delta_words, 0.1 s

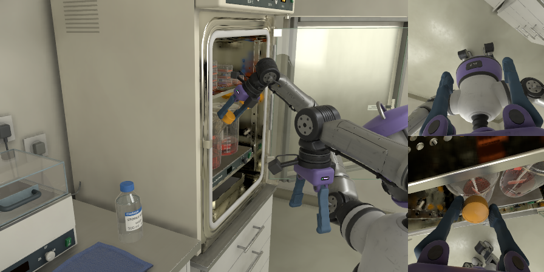R 83 297 1199, -57 75 33, 75 30 59, 50. L 230 398 693, 0 100 0, -27 0 96, 100. Camera 607, 0 30 95, 100 1 0

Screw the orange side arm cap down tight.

R left 1 tipnear 15 cw 19 tipleft 9 close 19 L right 0
